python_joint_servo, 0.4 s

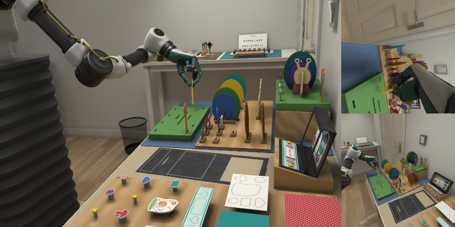R joints 8 35 87 -17 -93 35, 354 -589 112, -48 -37 -80, 60 -80 1, 0, tips 14 40 123, 23 51 125, 5 53 125, -10 43 56, -22 42 51. Torso joints 456. Base. Camera -705 -1066 383, 83 45 -31, 45 -89 -9
arm.servo_j([0.139, 0.613, 1.518, -0.289, -1.629, 0.607])
arm.gripper.move(0.000)
arm.move_thumb(0.014, 0.040, 0.123)
arm.move_index(0.023, 0.051, 0.125)
arm.move_middle(0.005, 0.053, 0.125)
arm.move_ring(-0.010, 0.043, 0.056)
arm.move_little(-0.022, 0.042, 0.051)
torso.move(0.456)
base.move(0.000, 0.000, 0.000)

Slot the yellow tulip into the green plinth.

arm.servo_j([0.172, 0.668, 1.469, -0.215, -1.653, 0.910])
arm.move_thumb(0.017, 0.057, 0.116)
arm.move_index(0.021, 0.041, 0.121)
arm.move_middle(0.005, 0.045, 0.121)
base.move(0.000, 0.000, 0.001)
